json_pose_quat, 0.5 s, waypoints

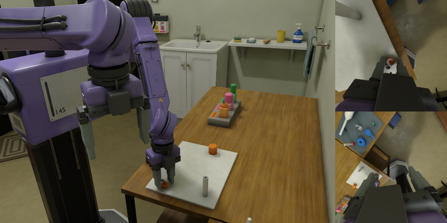R 556 -150 329, 0 0 -100, -36 -93 0, 94. L 450 76 35, 0 0 -100, -33 -94 0, 35. Base. Camera 921 -404 595, -62 66 -43, 74 67 -3
{"right": {"position": [0.556, -0.150, 0.329], "rotation": [0.001, 0.984, -0.181, -0.002], "gripper": 0.094}, "left": {"position": [0.450, 0.076, 0.035], "rotation": [0.001, -0.986, 0.169, 0.002], "gripper": 0.035}, "base": [0.000, 0.000, 0.000]}

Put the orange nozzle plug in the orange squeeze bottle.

{"left": {"position": [0.450, 0.076, 0.030], "rotation": [0.000, -0.986, 0.169, 0.001], "gripper": 0.000}}
